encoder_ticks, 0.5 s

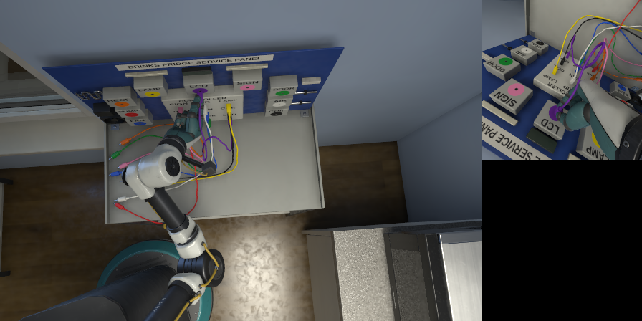R joints 19 34 114 2 -87 -149, 519 -494 336, 86 -51 3, -3 -10 -99, 0, tips 12 38 123, 16 58 126, 6 45 62, -10 43 55, -22 42 51. Torso joints 440. Base. Camera 185 -498 1270, 17 -5 -98, -30 -95 0
2265,2438,3340,2071,1056,354,0,12,38,123,16,58,126,6,45,62,-10,43,55,-22,42,51,440,0,0,2048

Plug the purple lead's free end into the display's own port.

2268,2415,3344,2031,1042,363,0,21,75,102,25,16,100,6,45,62,-11,42,56,-22,42,51,440,0,0,2048
